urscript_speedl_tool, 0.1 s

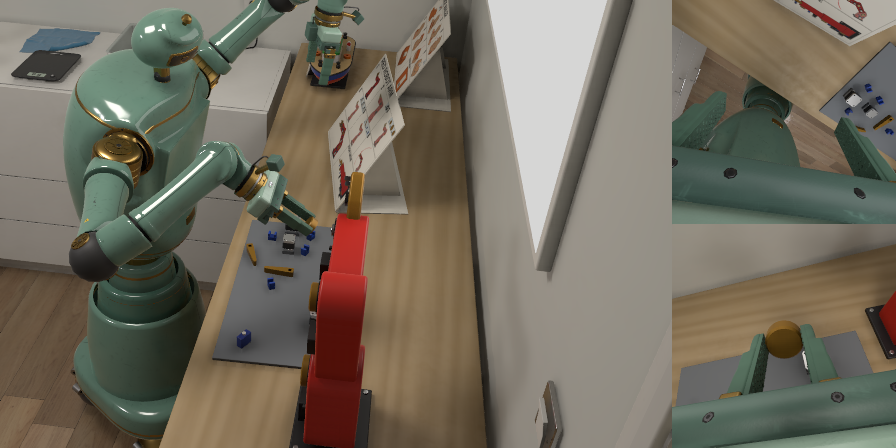R -2 878 1204, 82 57 -9, -10 -1 -99, 34. L 4 786 1729, -14 99 1, 28 5 -96, 110. Base. Camera 1128, 4 59 81, 100 -6 0

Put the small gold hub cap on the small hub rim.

speedl(in_tool([0.101, 0.182, -0.069, 0.00, 0.70, 0.00]), a=5) # right
rq_move(255) # right
speedl(in_tool([0.000, 0.000, 0.000, 0.00, 0.00, 0.00]), a=5) # left
rq_move(0) # left
set_base([0.000, 0.000, 0.00])
